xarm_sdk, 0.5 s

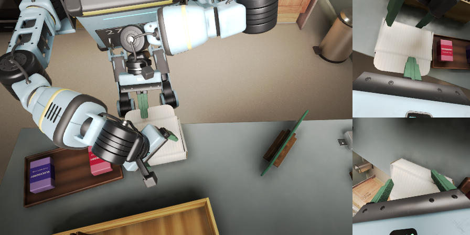R 607 9 868, -20 40 -89, 39 -80 -45, 100. L 488 -14 892, 59 -9 -80, -5 -100 7, 0. Base. Camera 869 4 1467, -51 10 -85, 22 98 -1
right.set_servo_cartesian([606.8, 8.8, 867.9, -153.5, 0.2, 26.2])
right.set_gripper_position(770)
left.set_servo_cartesian([488.3, -14.5, 892.0, 175.0, -36.6, -0.1])
left.set_gripper_position(0)
base.move(0.0, 0.0, 0.0)

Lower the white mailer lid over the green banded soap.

right.set_servo_cartesian([606.3, 9.3, 864.8, -153.4, 0.5, 26.0])
left.set_servo_cartesian([507.0, -14.3, 889.4, 174.8, -37.9, 0.1])
base.move(-0.2, 0.1, 0.0)
